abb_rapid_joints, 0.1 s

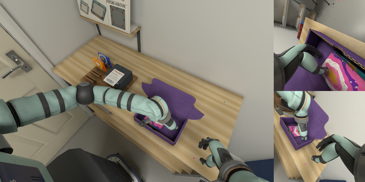R joints 32 58 -11 121 99 -97 50, 447 -230 177, -7 12 -99, 88 48 0, 26, tips 13 20 105, 18 59 105, 3 58 105. L joints 64 13 -58 77 70 -84 2, 504 -68 32, 30 31 -90, -13 95 28, 43, tips 12 -12 104, 18 -67 105, 3 -68 105. Torso joints 291. Base. Camera 281 -133 646, 36 40 -84, 68 -73 -6
T_ROB_R: MoveAbsJ [32.3,57.6,-11.2,121.1,98.6,-97.3,50.0], vmax, fine, tool0;
T_ROB_R: g_MoveTo 26.2;
T_ROB_R: Set_thumb [12.6,19.7,104.7];
T_ROB_R: Set_index [18.0,58.8,105.3];
T_ROB_R: Set_middle [3.1,58.2,105.1];
T_ROB_L: MoveAbsJ [63.9,12.9,-57.9,77.2,70.2,-83.6,1.9], vmax, fine, tool0;
T_ROB_L: g_MoveTo 43.1;
T_ROB_L: Set_thumb [12.5,-11.6,104.2];
T_ROB_L: Set_index [18.1,-67.0,105.3];
T_ROB_L: Set_middle [3.5,-67.6,105.3];
Set_torso [291.0];
Set_base [0.0,0.0,0.0];

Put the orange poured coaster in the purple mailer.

T_ROB_R: MoveAbsJ [32.3,57.6,-11.2,121.1,98.5,-97.4,50.1], vmax, fine, tool0;
T_ROB_R: Set_thumb [12.7,19.7,104.7];
T_ROB_R: Set_index [18.3,58.9,105.3];
T_ROB_R: Set_middle [3.1,58.1,105.6];
T_ROB_L: MoveAbsJ [64.2,15.4,-56.1,82.7,71.1,-85.5,6.5], vmax, fine, tool0;
T_ROB_L: g_MoveTo 42.7;
T_ROB_L: Set_thumb [12.9,-11.3,104.2];
T_ROB_L: Set_middle [3.4,-67.6,104.9];
Set_base [0.0,-0.1,0.0];
